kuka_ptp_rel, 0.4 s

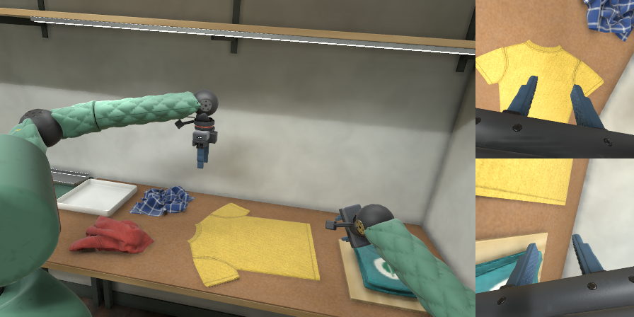R joints 80 85 -70 118 78 -48 -87, 747 -490 163, 75 26 -60, 45 46 76, 51. L joints 110 24 -90 86 107 -99 -19, 807 4 271, 0 0 -100, 99 13 0, 50. Torso joints 447. Base. Camera -161 -396 680, 90 25 -35, 30 -95 7

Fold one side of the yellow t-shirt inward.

R: PTP_REL {A1 9.72, A2 -3.42, A3 -8.63, A4 -2.49, A5 4.78, A6 -10.27, A7 5.30}
L: PTP_REL {A1 0.39, A2 -0.04, A3 -0.28, A4 -0.09, A5 0.33, A6 0.08, A7 -0.08}
SET_torso({t1 -2.4})
